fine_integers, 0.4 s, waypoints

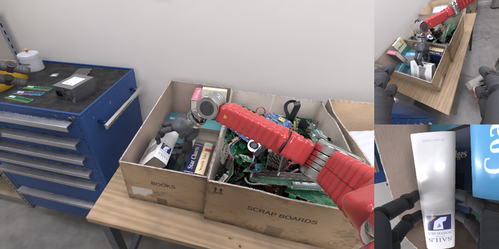R 601 -272 189, 44 44 -78, -58 -52 -63, 46, tips 18 -30 146, 18 32 146, -18 34 146, -18 -28 146. L 530 62 502, -15 -81 -57, -88 38 -30, 126, tips 18 74 147, 18 -74 147, -18 -74 147, -18 74 147. Camera 103 -46 688, 68 -42 -60, -53 -85 0
60091,-27249,18924,-22833,9985,-3169,4596,1847,-2958,14587,1842,3238,14609,-1842,3389,14575,-1842,-2815,14578,53002,6243,50221,11390,-20606,9500,12610,1842,7402,14656,1842,-7410,14652,-1842,-7410,14652,-1842,7410,14652

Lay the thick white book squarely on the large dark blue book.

59809,-27362,18328,-22392,9607,-3483,3364,1848,-3070,14587,1842,3244,14710,-1842,3395,14679,-1842,-2827,14682,52966,6251,50213,11390,-20613,9510,12610,1842,7402,14656,1842,-7410,14652,-1842,-7410,14652,-1842,7410,14652
